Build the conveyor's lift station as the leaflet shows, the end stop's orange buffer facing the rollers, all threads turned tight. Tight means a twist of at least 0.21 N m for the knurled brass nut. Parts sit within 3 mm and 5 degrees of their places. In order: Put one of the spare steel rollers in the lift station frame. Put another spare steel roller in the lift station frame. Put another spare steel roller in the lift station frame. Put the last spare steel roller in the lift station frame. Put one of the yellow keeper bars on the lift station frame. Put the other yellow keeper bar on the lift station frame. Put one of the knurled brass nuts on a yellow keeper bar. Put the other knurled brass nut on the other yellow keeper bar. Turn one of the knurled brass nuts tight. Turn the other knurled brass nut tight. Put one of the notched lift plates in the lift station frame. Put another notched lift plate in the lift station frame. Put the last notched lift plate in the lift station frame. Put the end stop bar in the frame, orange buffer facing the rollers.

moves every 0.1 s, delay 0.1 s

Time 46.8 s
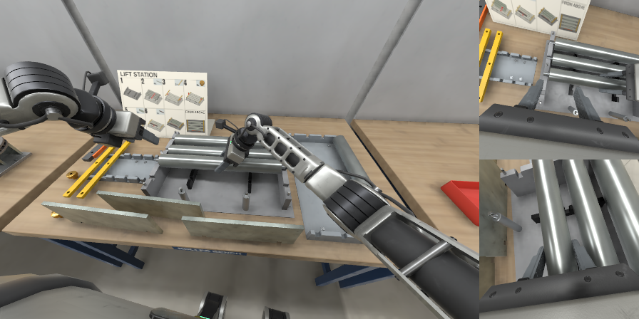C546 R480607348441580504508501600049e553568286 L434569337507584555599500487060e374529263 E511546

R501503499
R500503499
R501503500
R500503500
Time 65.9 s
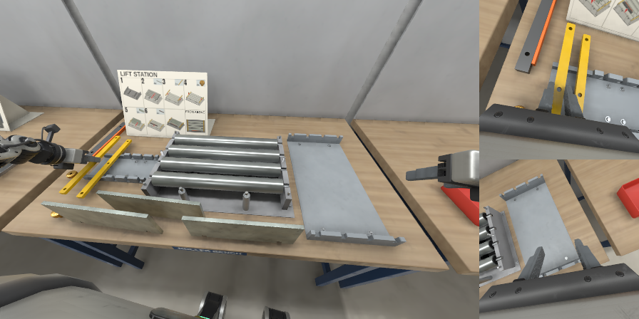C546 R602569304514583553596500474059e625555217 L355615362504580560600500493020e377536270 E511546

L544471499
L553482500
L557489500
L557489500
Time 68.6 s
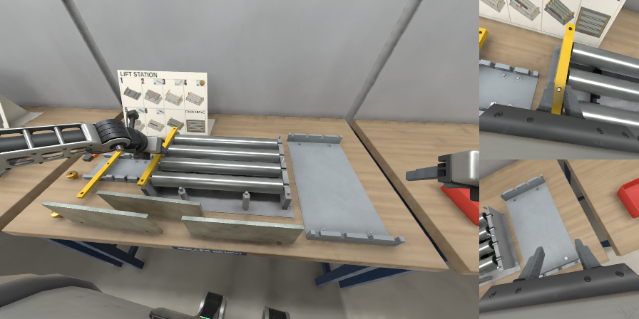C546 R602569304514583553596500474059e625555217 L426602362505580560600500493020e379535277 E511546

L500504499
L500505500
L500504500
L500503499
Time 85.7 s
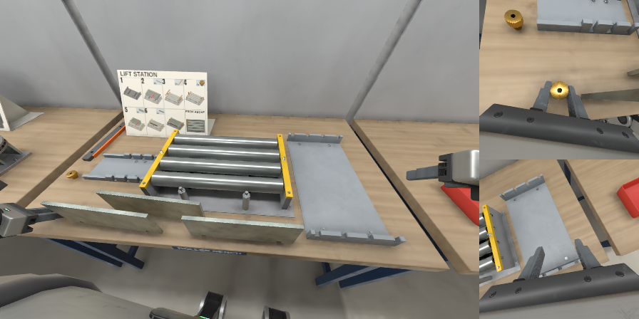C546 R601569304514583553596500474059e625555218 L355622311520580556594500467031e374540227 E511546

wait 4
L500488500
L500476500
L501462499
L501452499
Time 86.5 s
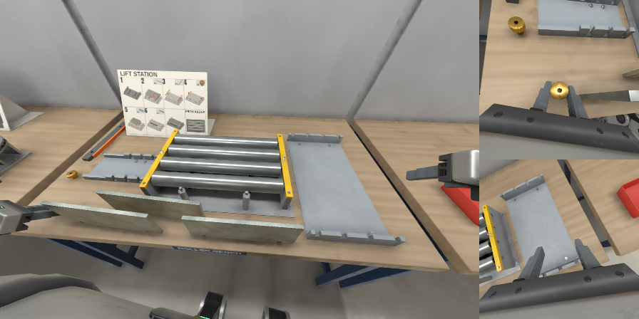C546 R601569304514583553596500474059e625555218 L355617311520581556594500467031e374537225 E511546

L501446500e504480484
Re500498499 L504446501e505483486
L517455504500501500500
L533467508500502500500
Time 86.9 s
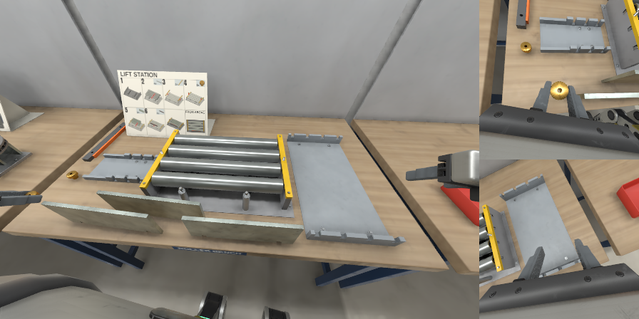C546 R602569304514583553596500473059e625555218 L356596310519581556594500467031e376528219 E511546

L545483511
L551495512500502499500
L554501513500503499500e499489505
L554502513e497491511
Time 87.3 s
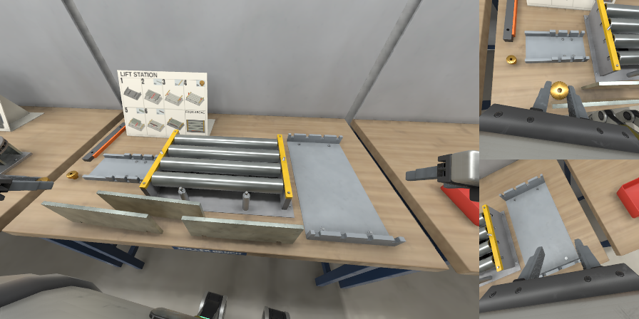C546 R601569304514583553596500473059e625555218 L373587314521581555594500465031e377520217 E511546

L554502512501502500500
L554501512501503500500
L555502512
L555502513500502499500e494501530
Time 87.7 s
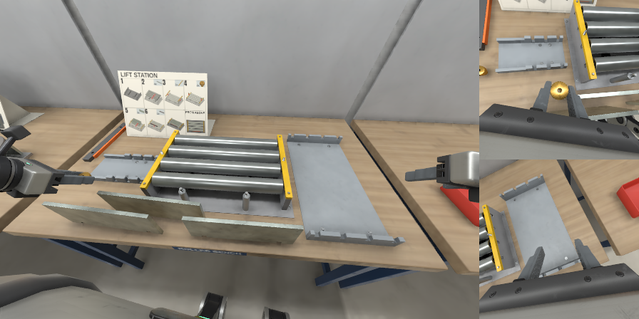C546 R601570304514583553596500473059e625555217 L396588320522580555592501461031e375516224 E511546

L554502513500502499500e493512531
L553501512500502500500
L554501512500502500500
L554501513500502500500
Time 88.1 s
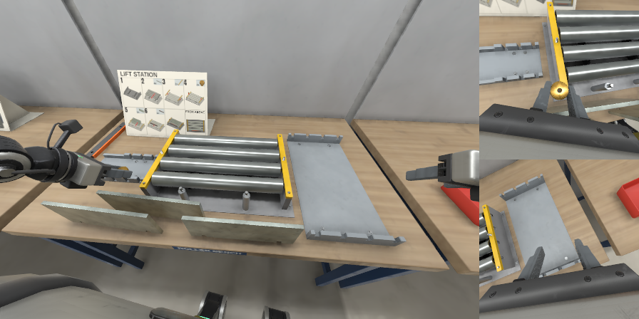C546 R601569304514583553596500474059e625555218 L420589325524581554591500458031e372518238 E511546

L554501513500502499500
L553501513500502499500
L554502512500502500500
L554502512500502500500
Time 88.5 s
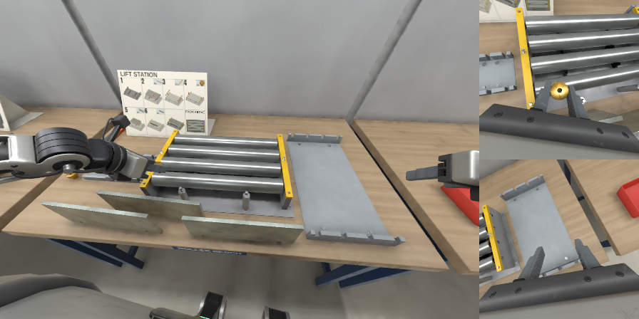C546 R601569304514583553596500473059e625555218 L443589331527581553589500455031e373528259 E511546

L554501512500502500500
L554501512500502500500e531521555
L554501512500502500500e537518552
L554502512500502500500e542516548
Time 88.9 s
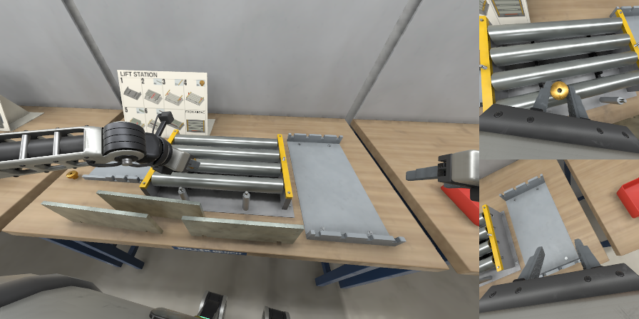C546 R601569304514583553596500473059e625555218 L466590336528581552588500453031e383539283 E511546

L554502512500502499500
L554501512501503500500
L554501512501503500500
L554501512
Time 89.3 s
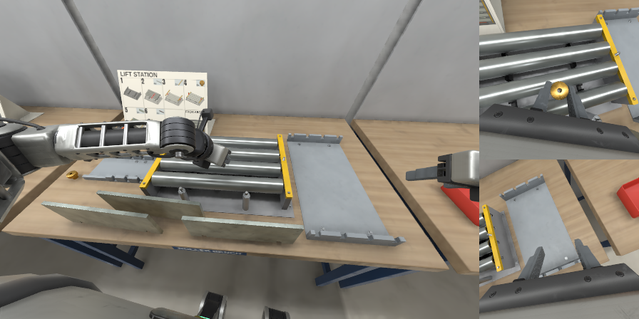C546 R601569304514583553596500473059e625555217 L489591342530581551586500450031e402546302 E511546

L554501512500502499500e551504524
L554501512500503499500
L554502512500503500500
L554501511500502500500
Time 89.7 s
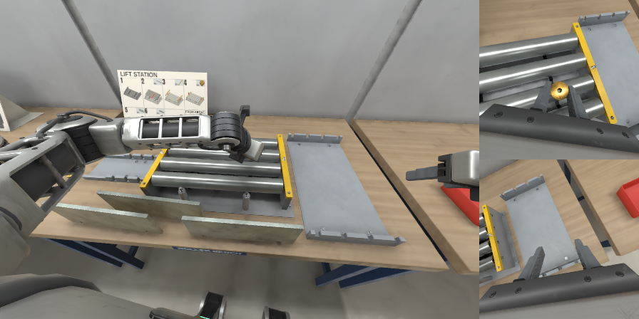C546 R601569304514583553596500473059e625555218 L513592347531581550585500447031e424549313 E511546

L553501511500502499500
L549502511500502499500
L535506509501502500500
L521510506
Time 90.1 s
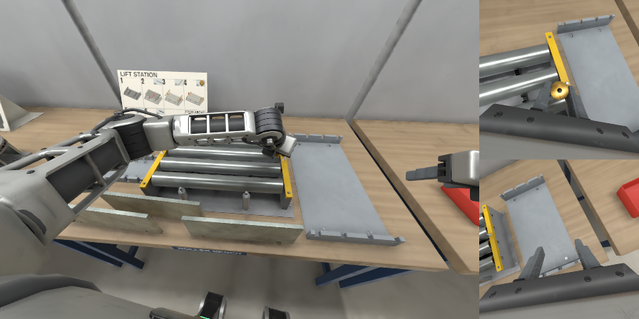C546 R601569304514583553596500473059e625555218 L535593352533581549583500445031e446550316 E511546

L508508503
L502503501
hold
hold
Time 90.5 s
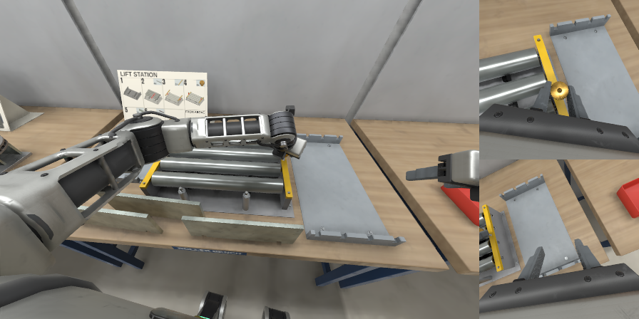C546 R601569304514583553596500474059e625555218 L541596354533580549583500444031e451551315 E511546

hold
hold
L499500499
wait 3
L500501500
L500503501
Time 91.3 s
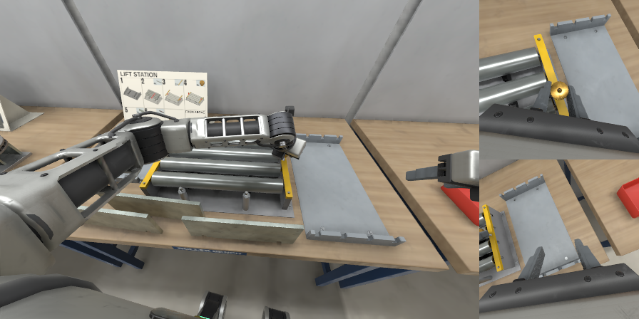C546 R601569304514583553596500474059e625555218 L541596353533580549583500444031e451551315 E511546

L500504501
L500505500
L500505500
L500506500
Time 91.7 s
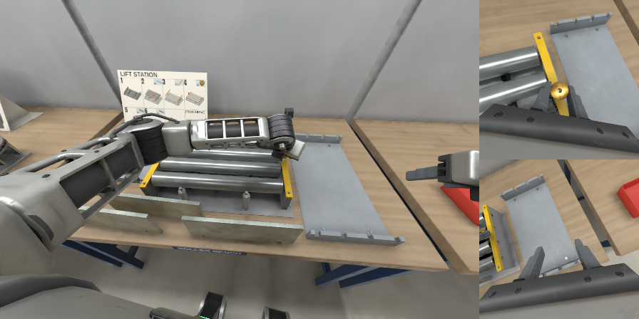C546 R601569304514583553596500474059e625555218 L541598354533580549583500444031e451552315 E511546

L500506500
L500505500
hold
hold
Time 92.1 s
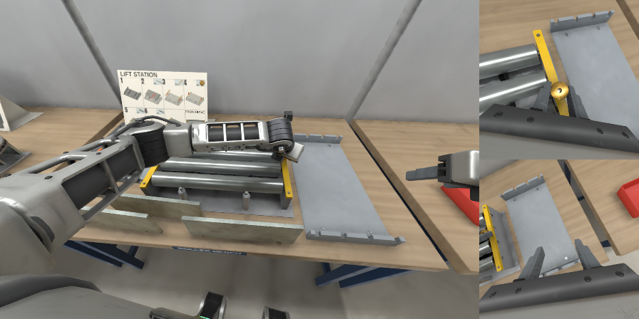C546 R601569304514583553596500474059e625555218 L541600354533580549583500444031e451553315 E511546

L500501499499500500511
hold
L500500500500500500500
hold
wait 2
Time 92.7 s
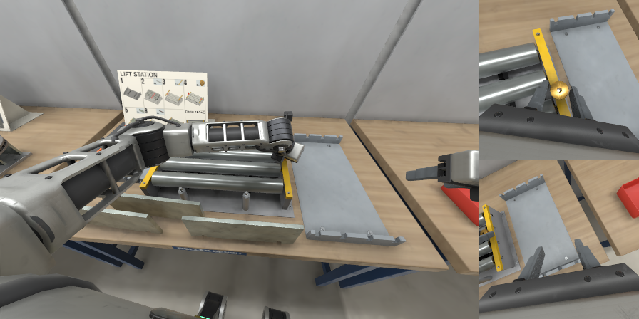C546 R601569304514583553596500474059e625555218 L541600354533581549583500444042e451553315 E511546

L499489500
L496477500
L484469500500497500500
L469470500500494500506e474484505
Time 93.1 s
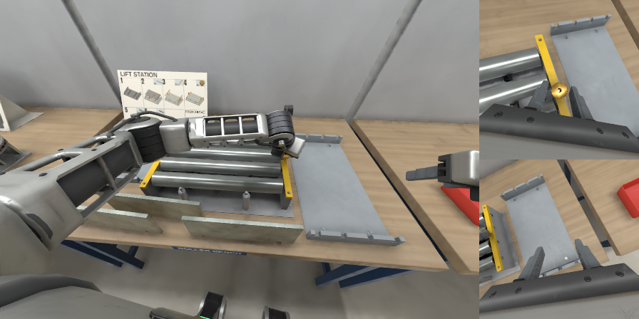C546 R601569304514583553596500474059e625555218 L539594353533581549583500444042e450551315 E511546

L454481501500491500500e462489502
L445495500500490500500
L442503500500489500500
L441504500500489500500
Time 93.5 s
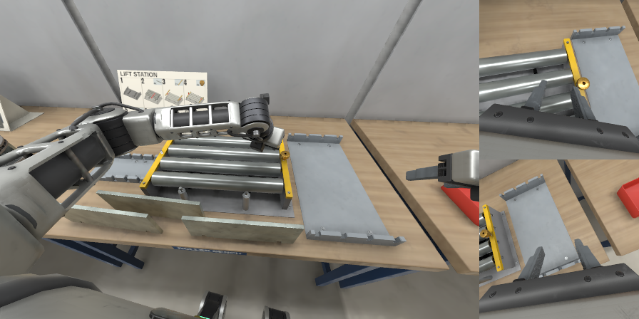C546 R601569304514583553596501474059e625555218 L519587353527580553589500455048e436547316 E511546

L441504500500489500500
L441504500500489501500
L442504500500489501500e457495481
L442503500500489500500e458493478
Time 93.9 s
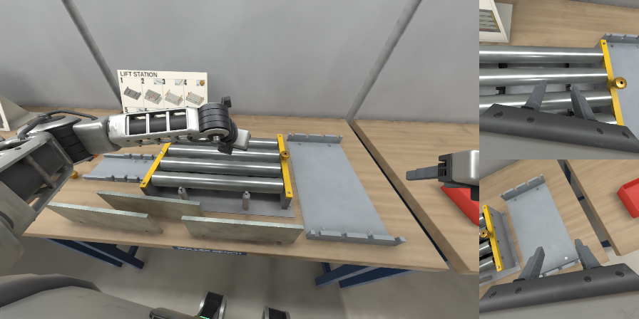C546 R601569304514583553596500474059e625555218 L494589353518580557595500470048e416548310 E511546

L442503500500489500500e459493475
L442503499500490500500e461493472
L442503499500490501500e463491470
L442503499499489500500
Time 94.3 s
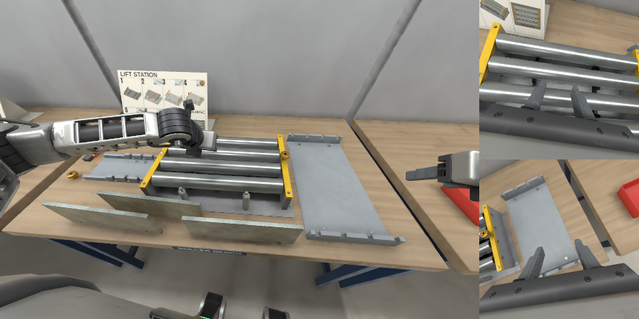C546 R601569304514583553596501474059e625555217 L469590353509580559599500485048e398545299 E511546

L442503500500489500500
L442503499500489500500
L442503499500489501500
L442503499500489501500
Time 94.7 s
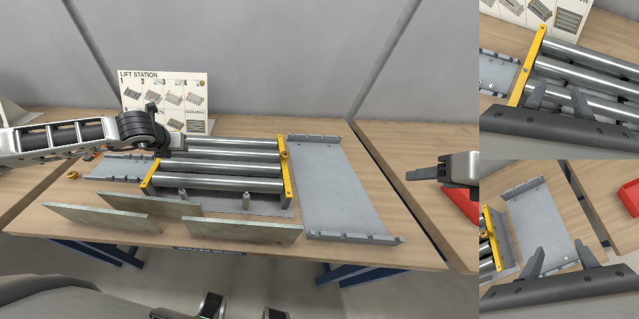C546 R601569304514583553596500474059e625555217 L444591352499580560600500502048e384540285 E511546

L441503499500489500500
L441503499500489500500
L442503499500489500500
L442502499500490500500
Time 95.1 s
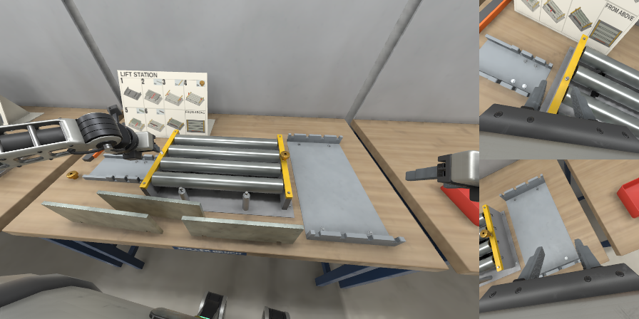C546 R601569304514583553596500474059e625555217 L419593352489580559598500518048e376534271 E511546

L442503499500490500500
L442503499500489501500
L442503498500489501500
L442502498500489500500
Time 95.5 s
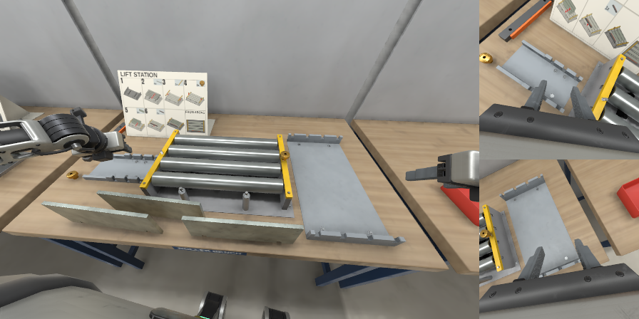C546 R601569304514583553596500474059e625555217 L394594351480580557594501533048e373529260 E511546

L442502498500489500500
L442503498500489500500e498498491
L442503498500490500500e499500495
L443502498501490500500e499501497
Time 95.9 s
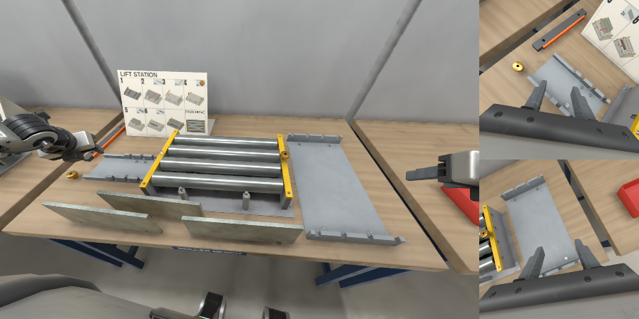C546 R601569304514583553596500474059e625555218 L369595350471580552588500548048e372526255 E511546

L442502498501489501500
L444505498500489501500
L451514498500491500500
L460523499500493500500
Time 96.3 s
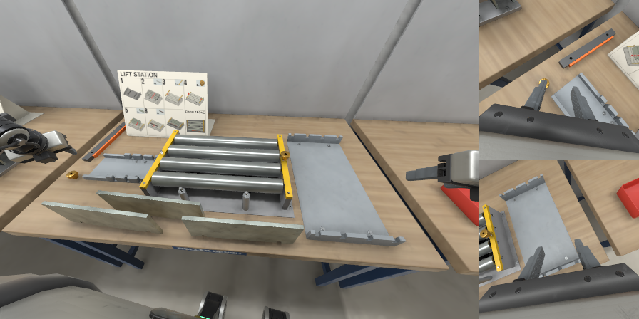C546 R601569304514583553596500474059e625555218 L345597350463580548579500561048e372527256 E511546

L476526499500495500500
L492524500
L500515500
hold
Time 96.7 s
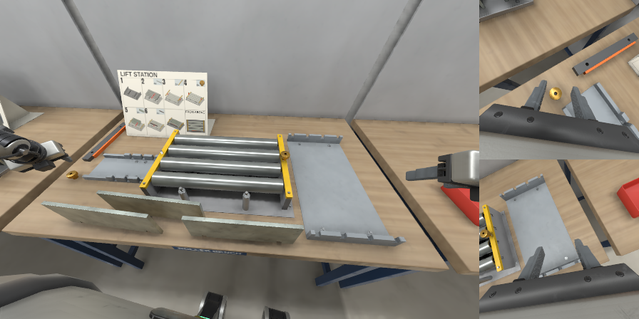C546 R601569304514583553596500474059e625555217 L336607349461580546576500565048e373530261 E511546

hold
hold
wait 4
L500511500
L500522500
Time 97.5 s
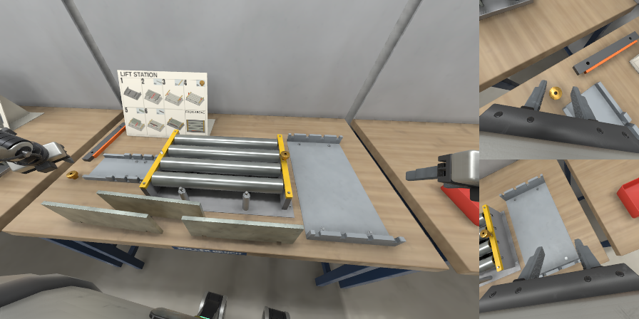C546 R601569304514583553596500474059e625555218 L336607349461580546576500565048e373531262 E511546

L501528500
L501527500
L500523499
L500516500
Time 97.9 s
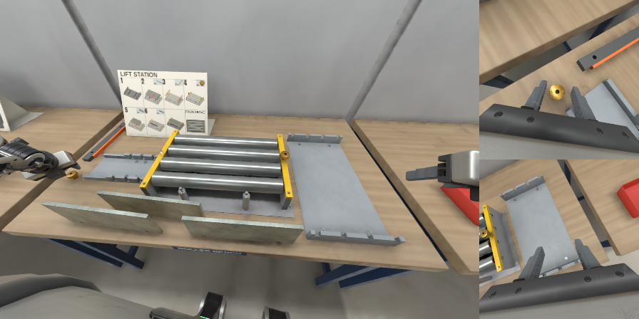C546 R601569304514583553596500474059e625555217 L336618349461580546576500565048e375535266 E511546

L500509500
hold
hold
L500500500500500500460
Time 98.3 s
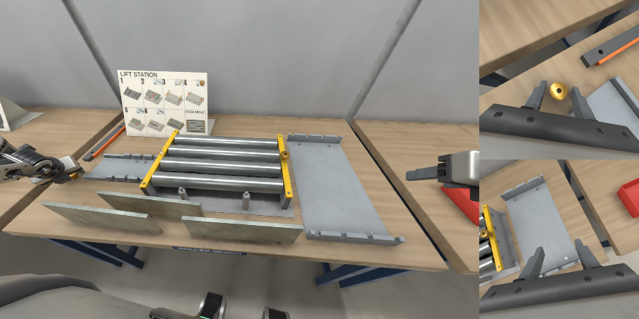C546 R601569304514583553596500474059e625555217 L336622349461580546576500565048e376537268 E511546

L500500500500500500460
L500500500500500500469
hold
hold
hold
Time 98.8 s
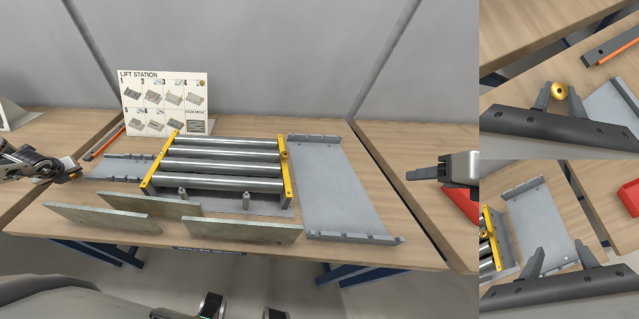C546 R601569304514583553596500474059e625555217 L336622349461580546576500565031e376537268 E511546

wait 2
L500489500
L501477500
L508464501500502500500
L519459503500503500500
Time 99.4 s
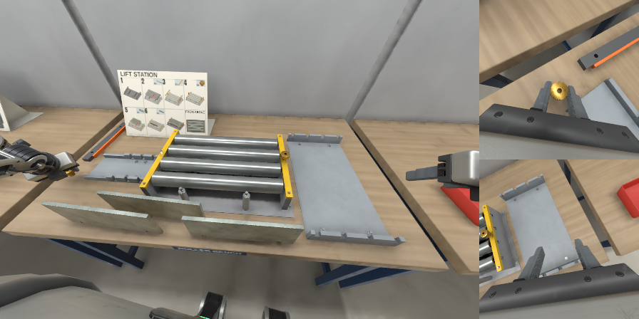C546 R601569304514583553596500474059e625555217 L337616349461580546576500565031e375535266 E511546

L534467506500506500500
L547479508500508500500
L553488508500509500500
L554491508500509500500
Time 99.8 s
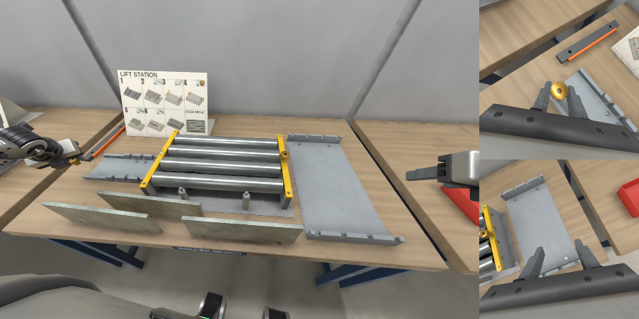C546 R601569304514583553596500473059e625555218 L353604352465580549582500557031e373529260 E511546

L555492509500509500500
L555492509500509500500
L555491509500509499500
L555491508500510499500
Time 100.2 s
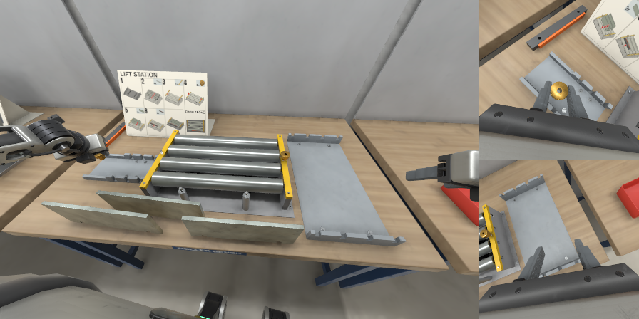C546 R601569304514583553596500473059e625555217 L376600355472580553589501546031e373529261 E511546

L555492508500510500500
L555492508500509500500
L555491509500509500500
L555492508500509500500e509509524
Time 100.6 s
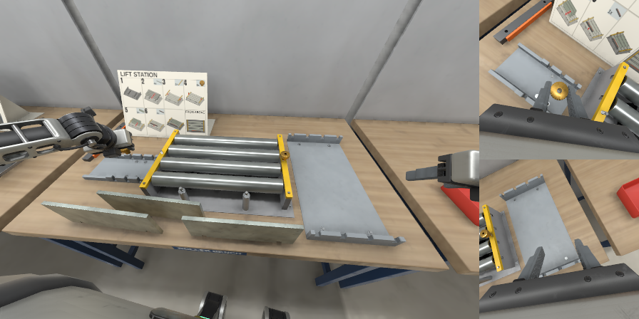C546 R601569304514583553596500473059e625555217 L400596359480580557594500533031e375533267 E511546

L554492508500509500500e511506526
L550492507500509499500e512507524
L537500505500507499500e510508518
L522507503500504500500
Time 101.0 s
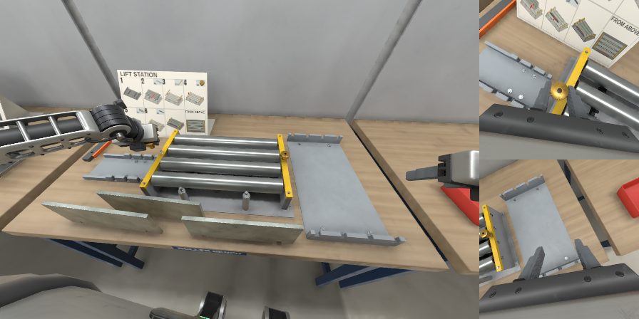C546 R601569304514584553596500473059e625555217 L422593362488580559598500521031e379536277 E511546

L509507501
L503502500
hold
hold
L500500500
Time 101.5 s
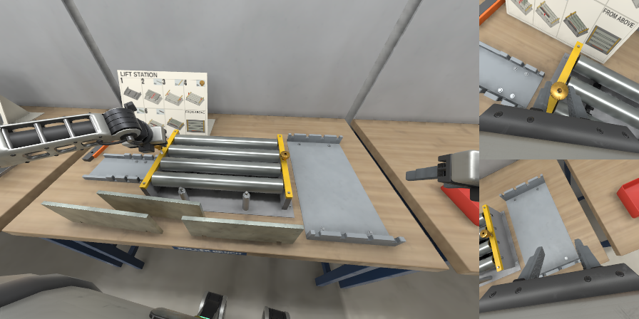C546 R601569304514583553596500474059e625555217 L426596363489580559598500518031e381538280 E511546

L500502500
L499504500
L500505500
L500506500
L500506500
